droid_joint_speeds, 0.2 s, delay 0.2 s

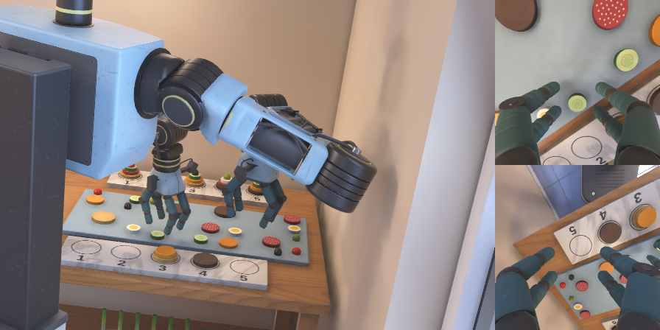R joints 23 70 -37 136 68 -94 -35, 332 -256 153, 0 0 -100, 0 100 0, 57, tips 19 -37 131, 19 37 131, -19 37 131, -19 -36 131. L joints 72 12 -105 97 -116 73 -14, 371 -31 47, 8 -2 -100, -27 -96 0, 45, tips 19 31 131, 19 -30 131, -19 -30 131, -19 30 131. Torso joints 824. Base. Camera -997 -836 804, 85 39 -35, 45 -88 13

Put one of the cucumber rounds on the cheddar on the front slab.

[0.24, -0.42, -0.16, -0.68, -0.10, -0.17, -0.45, 0.70, 0.000, 0.059, 0.000, 0.000, -0.060, 0.000, 0.000, -0.062, 0.000, 0.000, 0.065, 0.000, -0.13, -0.05, -0.10, -0.18, -0.11, -0.14, -0.04, 0.69, 0.000, -0.012, 0.000, 0.000, 0.019, 0.000, 0.000, 0.019, 0.000, 0.000, -0.017, 0.000, 0.000, 0.000, 0.000, 0.00]
